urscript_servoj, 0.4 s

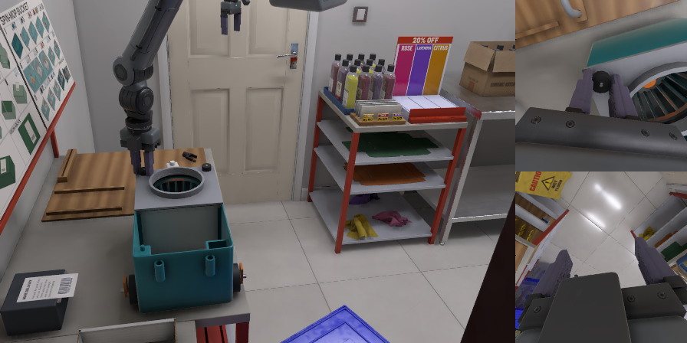R joints 101 49 -118 95 -70 6 136, 502 -329 389, 0 0 -100, 0 -100 0, 94. L joints -5 92 -54 93 -31 -1 -164, 204 608 190, 0 0 -100, -97 -26 0, 26. Torso joints 754. Base. Camera -586 1430 795, 41 -78 -48, -88 -48 4
servoj([1.7696, 0.8551, -2.0675, 1.6636, -1.2157, 0.0983, 2.3654]) # right
rq_move(0) # right
servoj([-0.0786, 1.5971, -0.9449, 1.6179, -0.5493, -0.0133, -2.8569]) # left
rq_move(184) # left
set_torso([0.754])
set_base([0.000, 0.000, 0.0000])

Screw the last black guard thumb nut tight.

servoj([-0.0763, 1.5949, -0.9466, 1.6149, -0.5496, -0.0126, -2.5477]) # left
rq_move(143) # left
set_base([0.000, 0.000, -0.0002])
